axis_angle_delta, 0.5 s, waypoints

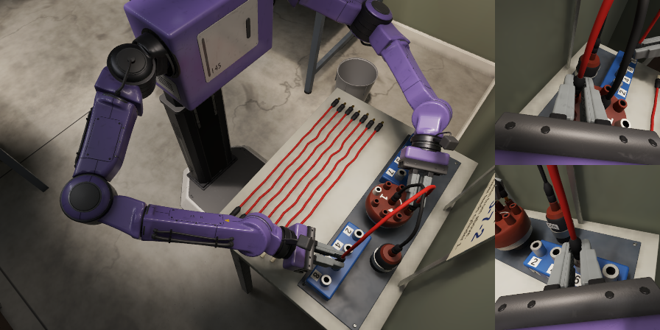R 637 -195 101, 76 50 -41, 55 -84 0, 14. L 692 28 139, 42 -80 -42, -88 -47 0, 14. Base. Camera 645 -455 867, -37 34 -86, 73 69 -4

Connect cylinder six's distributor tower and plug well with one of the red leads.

right position: -0.4 -0.2 -2.9; rotation: -0.36 0.91 -0.22 2.3; gripper: 0.0
left position: -0.4 0.2 -2.7; rotation: 0.28 0.95 -0.12 0.3; gripper: 0.0
base: 0.0 0.0 0.0
